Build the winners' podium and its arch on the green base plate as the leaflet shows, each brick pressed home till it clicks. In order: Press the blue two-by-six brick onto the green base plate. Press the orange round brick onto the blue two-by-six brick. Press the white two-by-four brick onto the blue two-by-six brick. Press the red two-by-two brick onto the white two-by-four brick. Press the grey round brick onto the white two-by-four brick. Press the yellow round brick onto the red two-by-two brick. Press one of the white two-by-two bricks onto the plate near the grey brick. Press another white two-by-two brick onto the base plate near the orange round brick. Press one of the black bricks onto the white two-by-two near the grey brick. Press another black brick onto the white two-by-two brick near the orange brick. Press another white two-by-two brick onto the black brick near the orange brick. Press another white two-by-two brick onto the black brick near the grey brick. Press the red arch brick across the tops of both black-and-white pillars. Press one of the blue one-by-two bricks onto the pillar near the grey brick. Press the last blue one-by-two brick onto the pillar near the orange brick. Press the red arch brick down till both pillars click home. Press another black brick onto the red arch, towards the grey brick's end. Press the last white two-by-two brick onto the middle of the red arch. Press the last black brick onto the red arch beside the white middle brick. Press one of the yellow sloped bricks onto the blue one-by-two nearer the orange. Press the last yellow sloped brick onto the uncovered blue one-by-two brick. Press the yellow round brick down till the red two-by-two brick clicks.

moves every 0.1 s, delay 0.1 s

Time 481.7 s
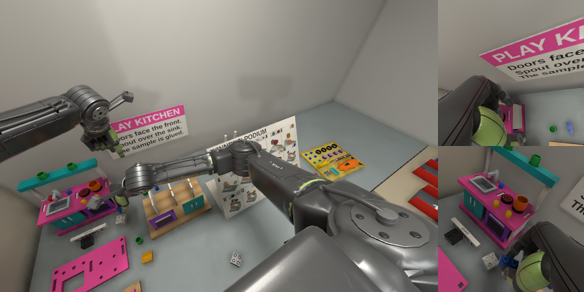C544 R418635311480595477423499563001t514536623i516560624m507544565r490541558l479540552e520588327 L414605346514598490581482444027t515482624i515424625m506456574r490460566l478461559e399542264

R541503463m500501498r499501499l500501499e526512501 L523546504501514500500
R543505466e527512500 L522546504501514500500
R544508468e528513498 L521547504500515500500
R544511470e529514496 L518547504500515500500
R543514471e530515494 L513547503501513500500
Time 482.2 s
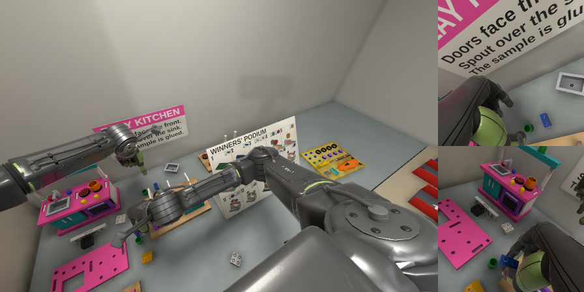C544 R440638293480595476423499563001t514536623i516560624m507545562r490542556l478541551e534595327 L425631348511598486563482424027t515482624i515424625m506456574r490460566l478461559e402556268

R541519472e529516492 L509545501501512500500
R533526477e527516489 L505536500501509500500
R525532483e523516487 L502526499
R514531490e515512490 L499512499501501500500
R505526496 L499503499
